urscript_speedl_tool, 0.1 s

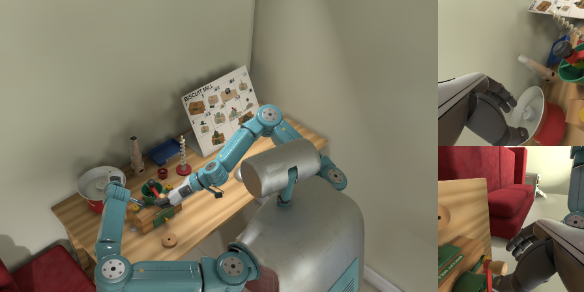R -168 1092 974, -58 64 50, -65 0 -76, 48, tips 15 16 125, 21 78 126, 4 78 125. L -359 1087 1004, -32 90 30, 12 36 -93, 40, tips 15 -19 124, 21 -74 125, 4 -74 125. Base. Camera 1290, 1 66 76, 100 -2 0

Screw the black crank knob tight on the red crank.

speedl(in_tool([0.002, 0.000, 0.059, 0.00, 0.00, 0.00]), a=5) # right
rq_move(129) # right
set_thumb([0.000, 0.000, 0.000]) # right
set_index([0.000, 0.000, 0.000]) # right
set_middle([0.000, 0.000, 0.000]) # right
speedl(in_tool([0.000, 0.000, 0.000, 0.00, 0.00, 0.00]), a=5) # left
rq_move(149) # left
set_thumb([0.000, 0.000, 0.000]) # left
set_index([0.000, 0.000, 0.000]) # left
set_middle([0.000, 0.000, 0.000]) # left
set_base([0.000, 0.000, 0.00])
